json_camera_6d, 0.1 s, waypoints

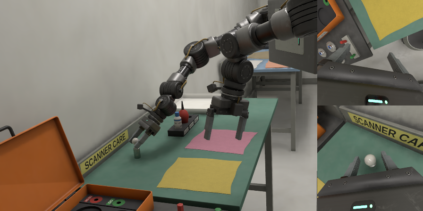R -102 159 1557, -64 76 -9, -37 -21 90, 63. L 202 94 1143, -16 96 22, 89 4 45, 110. Base. Camera 625, -10 -96 -27
{"right": {"position": [-0.102, 0.159, 1.557], "rotation": [-0.669, -0.615, -0.418, -0.372, -0.211, 0.904], "gripper": 0.063}, "left": {"position": [0.202, 0.094, 1.143], "rotation": [-0.425, -0.265, 0.865, 0.891, 0.042, 0.451], "gripper": 0.110}, "base": [0.000, 0.000, 0.000]}

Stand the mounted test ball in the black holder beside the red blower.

{"right": {"position": [-0.103, 0.159, 1.557], "rotation": [-0.675, -0.613, -0.411, -0.361, -0.213, 0.908], "gripper": 0.023}, "left": {"position": [0.203, 0.094, 1.144], "rotation": [-0.426, -0.266, 0.865, 0.891, 0.042, 0.451], "gripper": 0.110}, "base": [-0.001, 0.000, 0.000]}
